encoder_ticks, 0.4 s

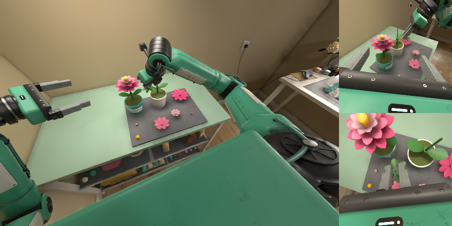R joints 66 34 -52 120 -121 101 46, 573 -110 1048, 45 19 -87, 39 -92 0, 14. L joints 32 26 -1 134 -103 82 -14, 499 139 1149, 45 -84 -29, -89 -43 -13, 110. Torso joints 616. Camera 124 -30 1400, 56 -25 -79, -40 -92 0
2798,2433,1457,3414,672,3197,2569,14,2409,2345,2037,3572,879,2983,1885,110,616

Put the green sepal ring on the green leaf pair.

2867,2472,1479,3292,736,3170,2459,11,2411,2345,2036,3572,879,2984,1887,110,615
